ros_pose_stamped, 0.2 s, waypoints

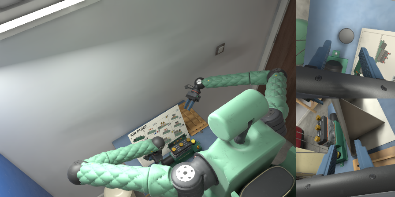R 635 -205 203, -30 81 -50, 87 2 -50, 35. L 458 221 118, 0 27 -96, 100 0 0, 56. Base. Camera -205 496 1636, 58 -28 -76, -53 -84 -10
right_pose: {position: {x: 0.6350, y: -0.2052, z: 0.2029}, orientation: {x: -0.684, y: -0.530, z: -0.149, w: 0.478}}
right_gripper: {position: 0.0354}
left_pose: {position: {x: 0.4585, y: 0.2211, z: 0.1178}, orientation: {x: -0.700, y: -0.700, z: -0.096, w: 0.100}}
left_gripper: {position: 0.0556}
base: {forward: 0.0000, left: 0.0000, turn_left: 0.000}

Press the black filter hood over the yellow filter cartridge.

right_pose: {position: {x: 0.6355, y: -0.2059, z: 0.2023}, orientation: {x: -0.684, y: -0.530, z: -0.148, w: 0.478}}
left_pose: {position: {x: 0.4623, y: 0.2383, z: 0.0629}, orientation: {x: -0.703, y: -0.698, z: -0.098, w: 0.098}}
base: {forward: 0.0004, left: 0.0001, turn_left: 0.000}
